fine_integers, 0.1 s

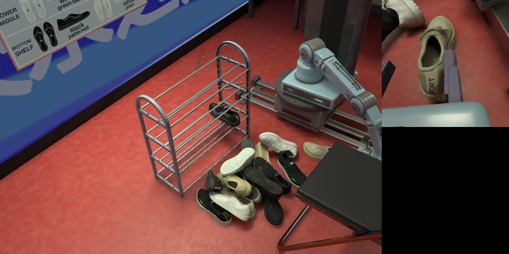R 243 362 110, 0 -99 -16, -100 0 0, 72. Base. Camera 1731 731 1593, -50 -54 -67, -66 74 -10
24340,36194,11018,13198,-13261,11285,7187,0,0,0

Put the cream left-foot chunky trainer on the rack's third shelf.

24331,36178,11012,13206,-13223,11286,7187,-3,-4,0
